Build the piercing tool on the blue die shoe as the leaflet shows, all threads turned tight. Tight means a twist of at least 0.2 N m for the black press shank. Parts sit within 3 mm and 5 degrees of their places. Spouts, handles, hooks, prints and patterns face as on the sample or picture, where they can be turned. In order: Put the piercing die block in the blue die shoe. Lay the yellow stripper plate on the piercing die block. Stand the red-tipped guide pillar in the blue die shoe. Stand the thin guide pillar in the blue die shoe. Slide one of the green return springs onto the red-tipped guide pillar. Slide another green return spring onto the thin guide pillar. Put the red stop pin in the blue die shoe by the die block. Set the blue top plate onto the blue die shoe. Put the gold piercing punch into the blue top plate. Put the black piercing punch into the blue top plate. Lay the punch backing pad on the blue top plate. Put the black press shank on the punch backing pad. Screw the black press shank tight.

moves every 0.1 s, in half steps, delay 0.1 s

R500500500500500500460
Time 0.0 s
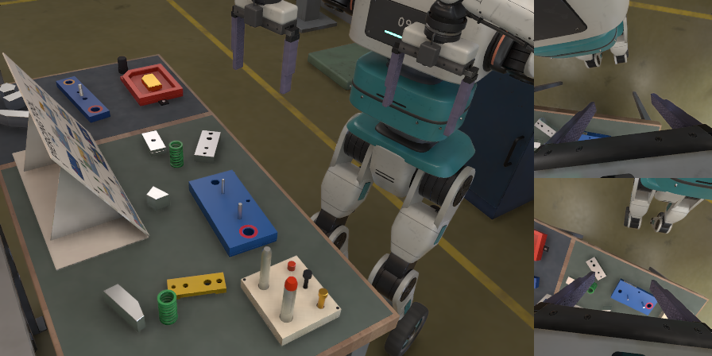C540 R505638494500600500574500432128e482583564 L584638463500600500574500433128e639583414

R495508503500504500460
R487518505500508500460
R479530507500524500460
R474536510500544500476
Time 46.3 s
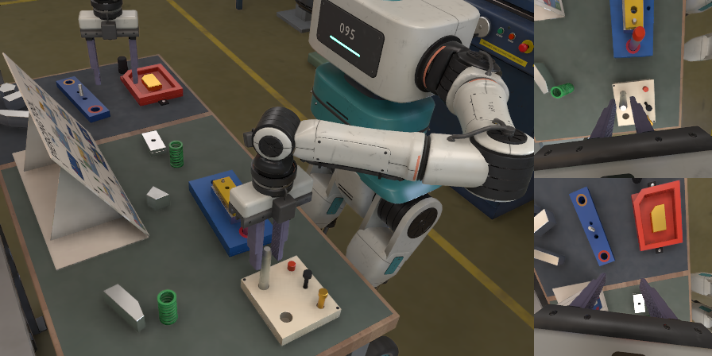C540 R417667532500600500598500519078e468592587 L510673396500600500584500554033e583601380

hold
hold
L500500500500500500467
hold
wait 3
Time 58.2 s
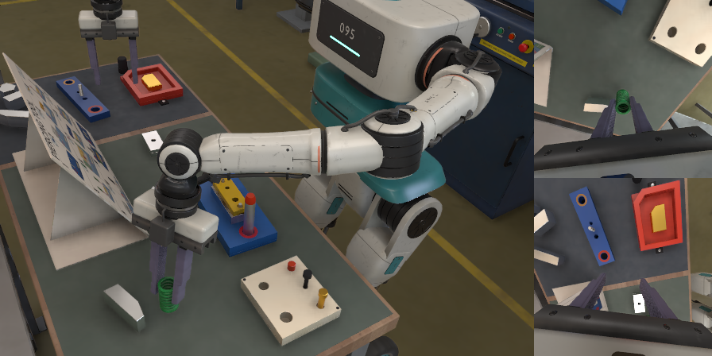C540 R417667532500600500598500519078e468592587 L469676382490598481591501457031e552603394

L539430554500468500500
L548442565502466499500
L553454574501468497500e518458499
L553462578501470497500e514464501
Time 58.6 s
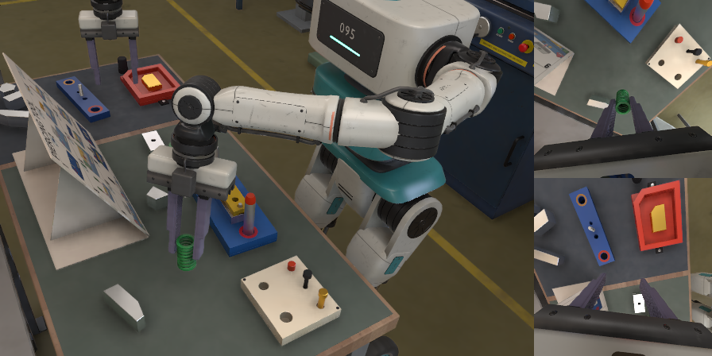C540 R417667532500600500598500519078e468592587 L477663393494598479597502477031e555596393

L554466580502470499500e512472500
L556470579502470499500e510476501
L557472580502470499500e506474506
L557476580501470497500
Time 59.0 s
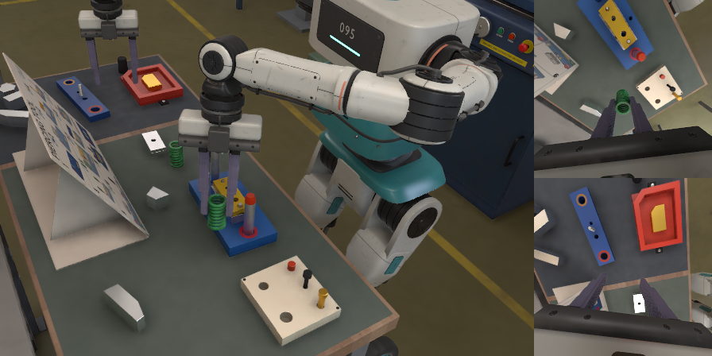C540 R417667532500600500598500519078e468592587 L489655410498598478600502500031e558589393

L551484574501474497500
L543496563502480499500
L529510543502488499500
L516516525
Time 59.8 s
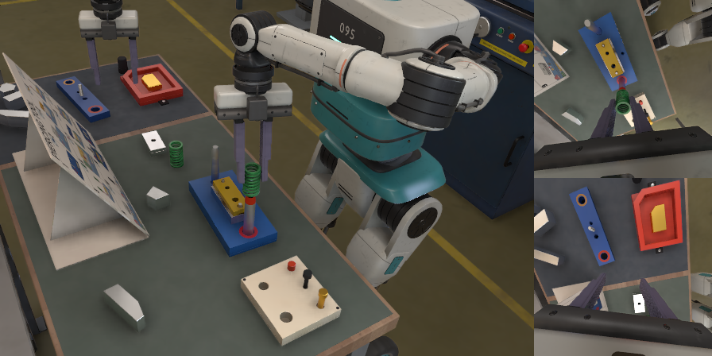C540 R417667532500600500598500519078e468592587 L502654428504598479598501521031e558585395

hold
L500506500
L500510500
L500512500
L500512500
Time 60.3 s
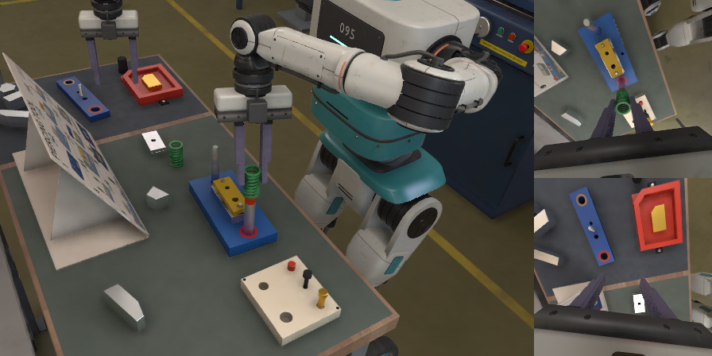C540 R417667532500600500598500519078e468592587 L502656428504598479598501521031e557586395

L500514500
L500516500
L500524500
L500532500
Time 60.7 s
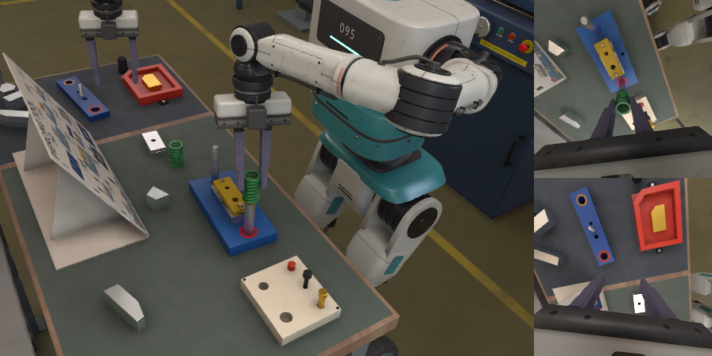C540 R417667532500600500598500519078e468592587 L502659428504598479598501521031e557587394

L500540500
L500542500
L501544502
L501546502
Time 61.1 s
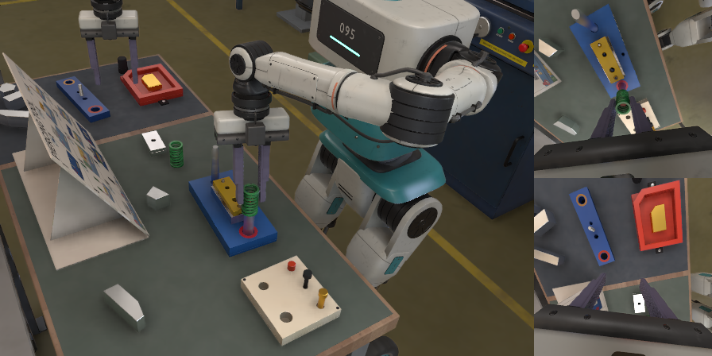C540 R417667532500600500598500519078e468592587 L502670428504598479598500521031e555593394

L500546500e496516497
L499542498e494514501
L500536500
L500526500
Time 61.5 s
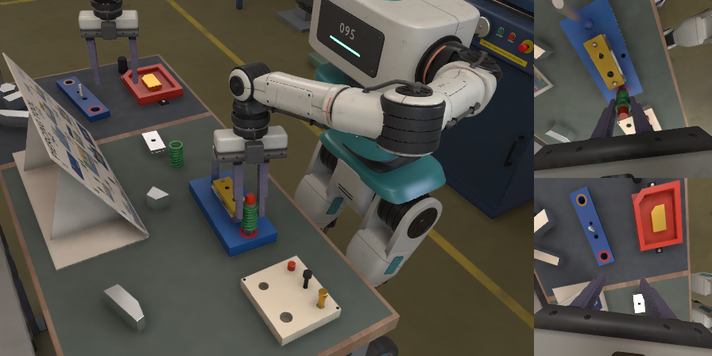C540 R417667532500600500598500519078e468592587 L502679428504598479598500521031e554596394

L500518500
L500514500
hold
hold
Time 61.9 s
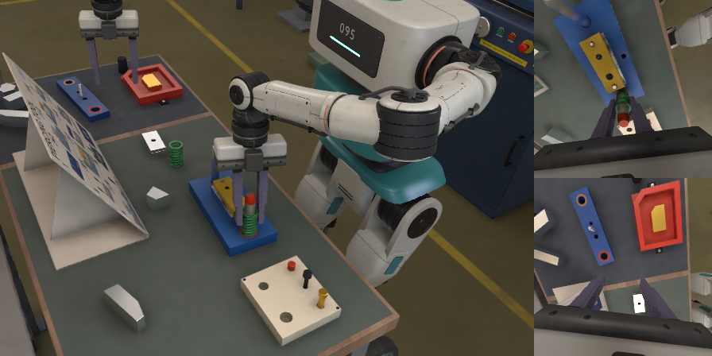C540 R417667532500600500598500519078e468592587 L502682428504598479598500520031e554598393

hold
L500504500500500500523
hold
hold
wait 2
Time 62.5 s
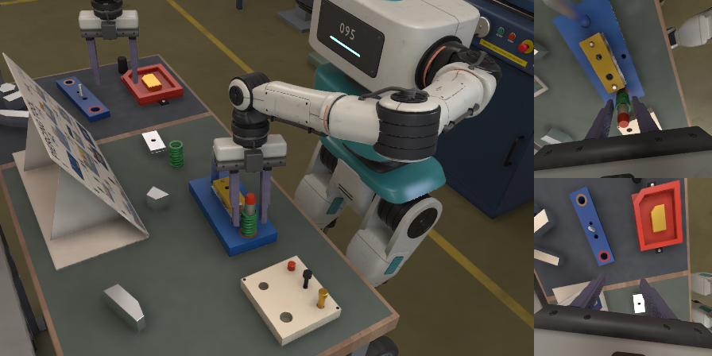C540 R417667532500600500598500519078e468592587 L502682428504598479598500521053e554598393

hold
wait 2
L498486501
L498468501
L500444500
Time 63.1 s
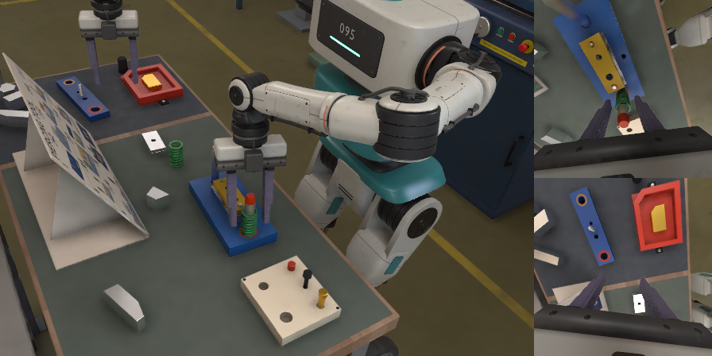C540 R417667532500600500598500519078e468592587 L502680429504598479598501520054e554597394

L499426503500498500500
L492410511504494503500
L485406522508488502500
L472418541513480502500
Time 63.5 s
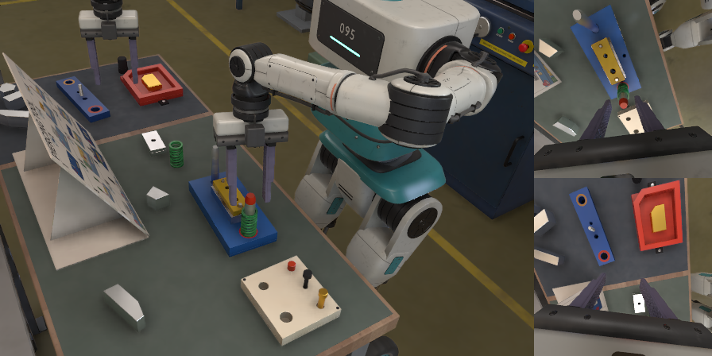C540 R417667532500600500598500519078e468592587 L501663430503598481597502524054e556589395

L459438562518474504500e474474531
L447466578519472505500e461484540
L438492585516474507500
L434512587514476508500
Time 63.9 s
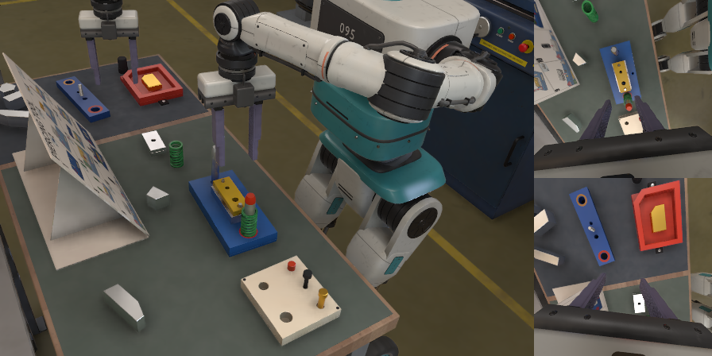C540 R417667532500600500598500519078e468592587 L491652444502600494591500542054e547586403

L434520587514478508500
L436524586512478509500
L436526586512480509500
L436528586512480509500
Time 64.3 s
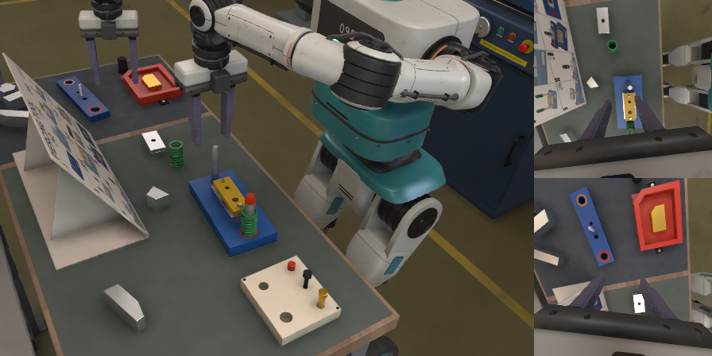C540 R417667532500600500598500519078e468592587 L479655461498600503583500555054e539588412

L435530585510480510500
L436538582511478512500
L439546576511478512500
L451556560509484511500
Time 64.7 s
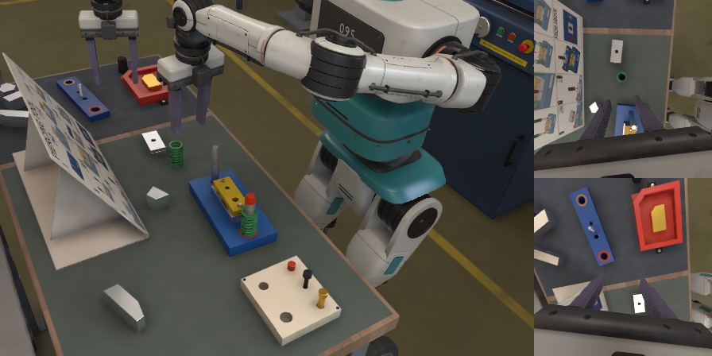C540 R417667532500600500598500519078e468592587 L464663482490599511572500569054e528596429

L463560544505490509500
L479552523503494505500
L492538509
L497520502
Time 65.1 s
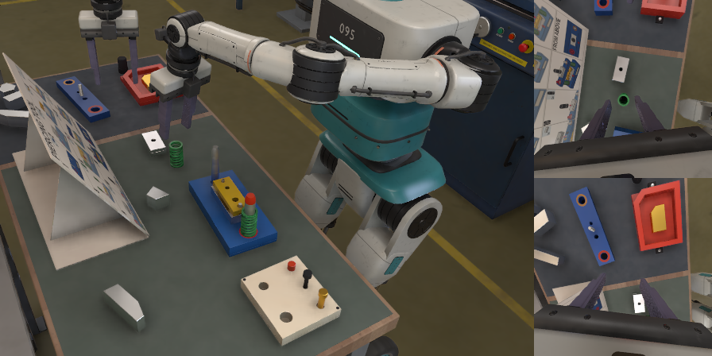C540 R417667532500600500598500519078e468592587 L457673490485598514567500574054e525601434

hold
hold
hold
L502516499
